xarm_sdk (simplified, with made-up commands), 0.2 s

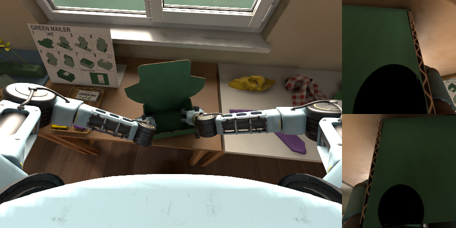R 450 -94 823, 63 15 -76, -16 99 6, 52, tips 18 -28 131, 19 40 131, -19 23 131, -19 -21 131. L 414 122 812, 60 14 -79, -22 98 0, 13, tips 18 14 129, 19 -15 128, -19 -11 130, -19 11 130. Base. Head 0 62. Camera 116 -1 1444, 47 0 -88, 0 -100 0
right.set_servo_cartesian([449.7, -94.4, 823.5, 175.2, 40.2, -174.0])
right.set_gripper_position(392)
right.move_thumb(18.4, -27.9, 131.1)
right.move_index(18.6, 39.8, 131.1)
right.move_middle(-18.6, 23.0, 131.2)
right.move_ring(-18.6, -21.3, 131.1)
left.set_servo_cartesian([413.6, 122.2, 812.1, 179.8, 38.1, -167.6])
left.set_gripper_position(98)
left.move_thumb(18.1, 13.8, 128.6)
left.move_index(18.6, -15.3, 128.2)
left.move_middle(-18.6, -10.6, 129.9)
left.move_ring(-18.6, 10.6, 129.5)
base.move(0.0, 0.0, 0.0)
head.move(0.1, 62.0)

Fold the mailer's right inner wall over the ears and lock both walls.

right.set_servo_cartesian([451.1, -98.4, 819.0, 177.4, 39.9, -172.6])
right.set_gripper_position(363)
right.move_thumb(18.4, -23.5, 130.1)
right.move_index(18.6, 32.5, 130.6)
right.move_middle(-18.6, 16.6, 129.2)
right.move_ring(-18.6, -12.8, 129.1)
left.set_servo_cartesian([415.9, 123.6, 808.8, 180.0, 40.0, -167.6])
left.set_gripper_position(93)
left.move_thumb(18.7, 12.9, 128.3)
left.move_index(18.6, -14.8, 128.3)
left.move_middle(-18.6, -0.9, 125.6)
left.move_ring(-18.6, 0.6, 125.4)
base.move(0.0, -0.1, 0.0)
head.move(0.0, 61.9)
